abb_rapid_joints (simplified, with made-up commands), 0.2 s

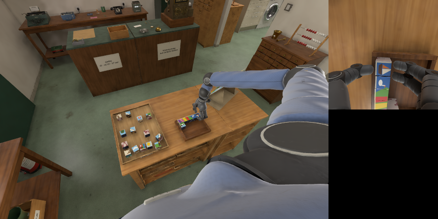R joints 50 70 -79 92 -63 -13 -67, 600 -614 55, -1 0 -100, -99 11 1, 45, tips 0 -35 159, 15 33 160, -15 33 161. Torso joints 907. Base. Head -28 50. Camera 123 -47 958, 56 -30 -77, -47 -88 0
MoveAbsJ [50.1,70.1,-79.5,91.9,-63.0,-13.4,-66.7], v10, fine, tool0;
g_MoveTo 44.6;
Set_thumb [0.0,-34.6,158.8];
Set_index [15.2,32.6,160.3];
Set_middle [-15.2,32.5,160.6];
Set_torso [907.4];
Set_base [0.0,0.0,0.0];
Set_head [-27.9,50.1];

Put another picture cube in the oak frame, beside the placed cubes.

MoveAbsJ [50.5,70.6,-79.2,92.5,-63.7,-13.3,-66.3], v50, fine, tool0;
g_MoveTo 44.9;
Set_thumb [0.0,-35.1,158.8];
Set_index [15.2,32.7,160.2];
Set_middle [-15.2,32.7,160.5];
